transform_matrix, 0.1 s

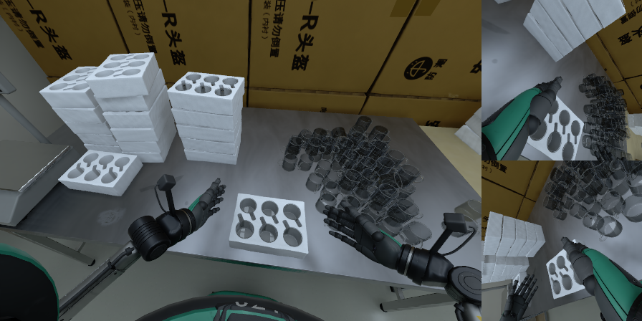R 303 -172 197, 11 99 -6, 78 -12 -62, 29, tips 56 104 74, 26 140 101, 5 155 100, -17 145 97, -40 123 85. L 340 55 188, 29 -93 -24, -75 -37 55, 28, tips 56 -104 74, 26 -140 101, 5 -154 102, -18 -145 97, -40 -123 85. Camera 94 10 626, 67 9 -74, 13 -99 0
right matrix: 0.623 0.775 0.108 0.303 -0.018 -0.123 0.992 -0.172 0.782 -0.620 -0.063 0.197; gripper: 0.029; thumb: 0.056 0.104 0.074; index: 0.026 0.140 0.101; middle: 0.005 0.155 0.100; ring: -0.017 0.145 0.097; little: -0.040 0.123 0.085
left matrix: 0.596 -0.750 0.288 0.340 -0.023 -0.375 -0.927 0.055 0.803 0.546 -0.241 0.188; gripper: 0.028; thumb: 0.056 -0.104 0.074; index: 0.026 -0.140 0.101; middle: 0.005 -0.154 0.102; ring: -0.018 -0.145 0.097; little: -0.040 -0.123 0.085

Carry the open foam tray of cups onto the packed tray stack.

right matrix: 0.643 0.760 0.097 0.293 -0.016 -0.113 0.993 -0.167 0.766 -0.641 -0.060 0.177; thumb: 0.056 0.104 0.075; index: 0.027 0.143 0.098; middle: 0.005 0.155 0.101; ring: -0.017 0.145 0.098
left matrix: 0.629 -0.732 0.263 0.320 -0.023 -0.355 -0.934 0.055 0.777 0.582 -0.240 0.169; index: 0.027 -0.143 0.098; middle: 0.005 -0.153 0.102; ring: -0.018 -0.144 0.098
